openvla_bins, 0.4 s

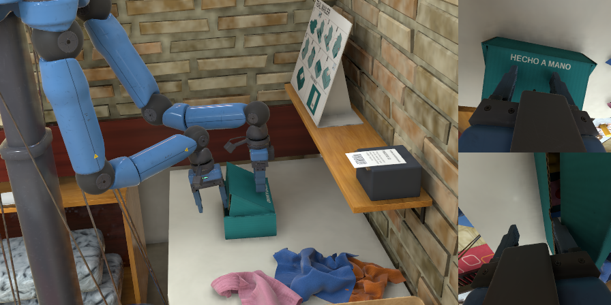R -49 158 1787, 20 89 41, 98 -20 -5, 66. L 93 91 1804, 6 91 41, 4 41 -91, 64. Base. Camera 946, -6 -91 -41

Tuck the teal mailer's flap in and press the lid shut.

128 127 127 128 128 128 179 124 137 132 128 128 128 173 128 128 128
